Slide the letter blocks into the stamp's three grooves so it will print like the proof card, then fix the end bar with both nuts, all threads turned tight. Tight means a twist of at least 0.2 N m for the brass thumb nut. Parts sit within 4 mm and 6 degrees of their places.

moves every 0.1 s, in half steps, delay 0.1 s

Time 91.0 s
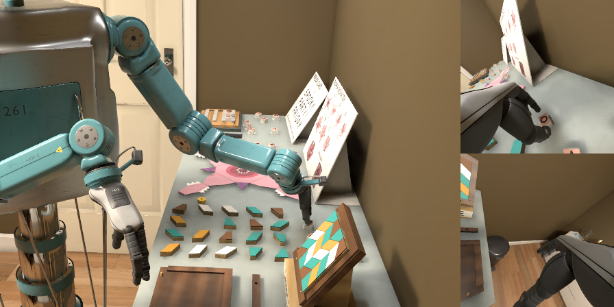C522 R458635450500600500554500416096t515488623i521606624m504606625e375609462 L558676564525597495480500402020t515478624i515429625m506456574e478621578

L504526503t500497500i500504500
L500516500t500495499i500504499m500500499
Lt500500501i500501500m500501500
Lt500497500i500503500m500501500
hold
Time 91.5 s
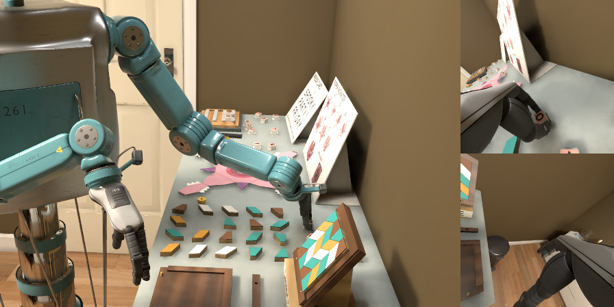C522 R458635450500600500554500416096t515488623i521606624m504606625e375609462 L558680564525597495480500402011t515472624i516435625m506457574e478621577

Lt500495500i500504500m500499500
Lt500495499i500504499
Lt501489497i501509497m500500497
Lt501485495i502514495
L500498500m500500497
L500486500t501485496i502515496m500500497
L500472500m500500497
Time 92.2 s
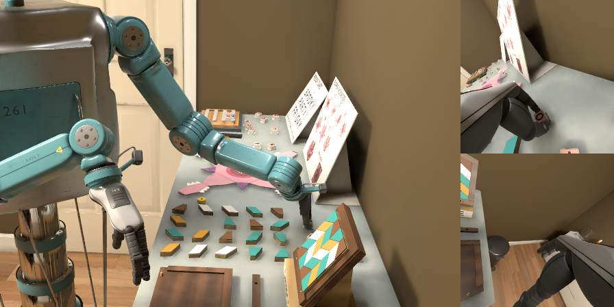C522 R458635450500600500554500416096t515488623i521606624m504606625e375609462 L558678564525597495480500402008t515470624i515436625m507456570e477621577

L498450501m500500497
L490436507500502500500
L468442524m500500497e479502550
L444456539500502500500e459506567
L427476550500504500500m500500497
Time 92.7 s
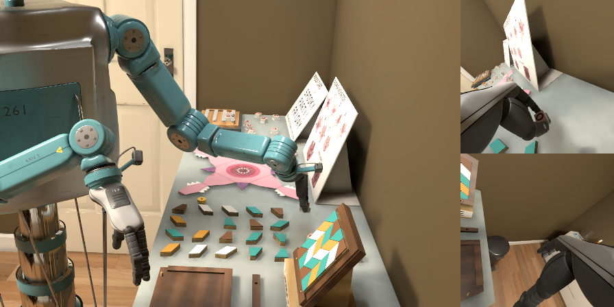C522 R458635450500600500554500416096t515488623i521606624m504606625e375609462 L552665569526596494479500402008t515470624i515436625m507456566e473622587

L418492555
L415500557501502502500
L418502558501502502500m500499498
L418502558501504502500e418486562
L419500557e417480561
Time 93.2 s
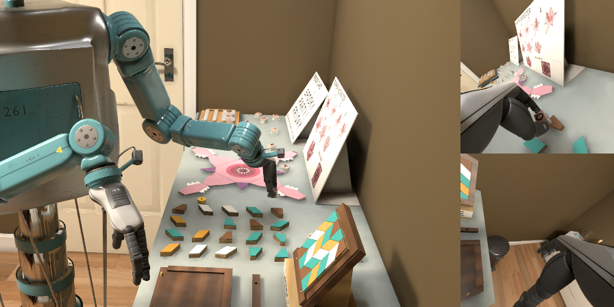C522 R458635450500600500554500416096t515488623i521606624m504606625e375609462 L530664584525597494475500403009t515470624i515436625m507456563e452622604

L420500554500502500500e417476553
L426502549500502500500e420474545
L445500537
L466500525
L483502514
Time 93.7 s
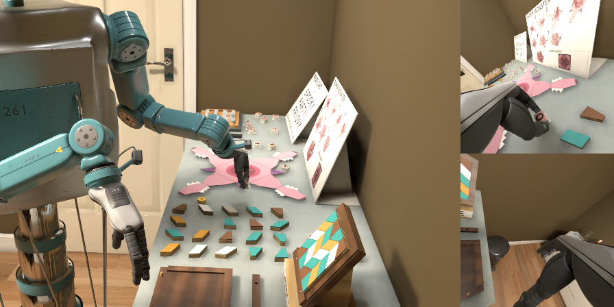C522 R458635450500600500554500416096t515488623i521606624m504606625e375609462 L514664595525596493474500404009t515470624i515436625m507455563e434616614

hold
L498500501
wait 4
B498501500
B495505502
B489511504
